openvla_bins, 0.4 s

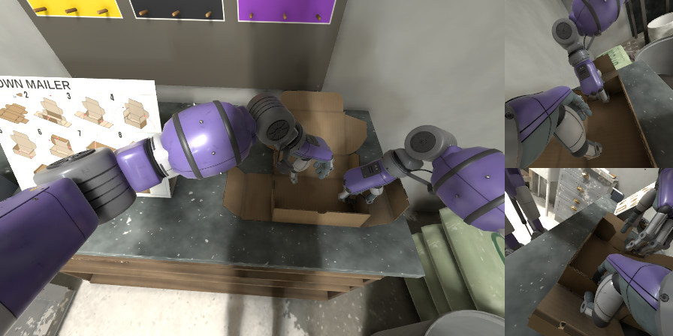R 271 91 603, 13 64 76, -99 2 15, 0, tips 20 39 104, 19 54 106, 6 44 63, -10 43 55. L 136 20 555, 1 60 80, -96 22 -15, 52, tips 15 -13 124, 21 -81 125, 4 -81 125, -12 -81 122. Base. Head -2 54. Camera 558, 0 -58 -81

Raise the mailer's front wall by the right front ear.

128 128 127 128 128 128 0 128 128 128 128 128 128 128 128 128 128 128 128 87 86 141 99 160 135 126 128 126 128 128 129 128 128 129 128 128 130 128 128 128 128 128 128
